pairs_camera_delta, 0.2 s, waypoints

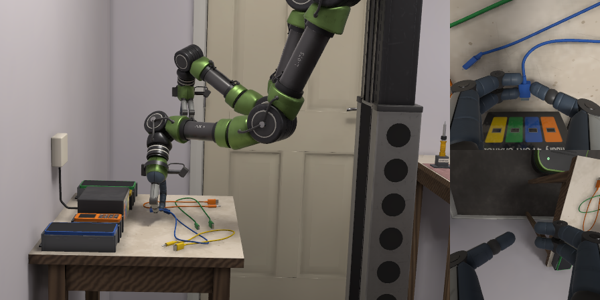R -133 -79 2350, 0 100 0, 21 0 -98, 25, tips 0 -22 129, 12 20 131, -12 20 131. L -188 171 1898, -3 99 16, -5 16 -99, 10, tips 0 15 128, 12 -12 130, -12 -14 130. Base. Camera 1347, 3 -98 -17

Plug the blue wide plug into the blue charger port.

R: position x=+0 y=+0 z=+0 grip=+1 thumb thumb_x=+0 thumb_y=+0 thumb_z=+0 index index_x=+0 index_y=+0 index_z=+0 middle middle_x=+0 middle_y=+0 middle_z=-1 | L: position x=-5 y=-2 z=-4 rotation rx=+0.6 ry=+0.3 rz=+1.4 grip=-10 thumb thumb_x=+0 thumb_y=-5 thumb_z=-3 index index_x=+0 index_y=+3 index_z=-1 middle middle_x=+0 middle_y=+5 middle_z=-3 | base forward=+0 left=+0 turn_left=+0.0
